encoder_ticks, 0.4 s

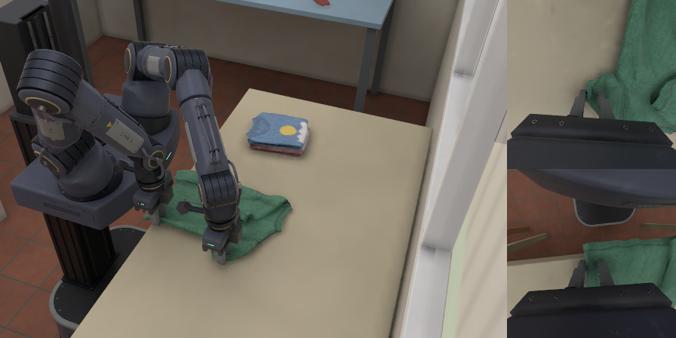R joints 14 25 24 144 -62 30 68, 265 -164 13, 0 6 -100, 1 100 6, 23. L joints -46 80 -1 48 -16 70 53, 466 -221 13, 0 7 -100, 1 100 7, 22. Torso joints 490. Base. Camera 802 -975 996, -25 71 -65, 94 34 2
2208,2335,2327,3682,1343,2394,2821,23,1520,2959,2031,2593,1864,2845,2652,22,490,0,0,2048

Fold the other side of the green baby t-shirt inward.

2194,2345,2325,3681,1337,2393,2841,14,1524,2952,2030,2610,1864,2836,2650,13,489,0,0,2048
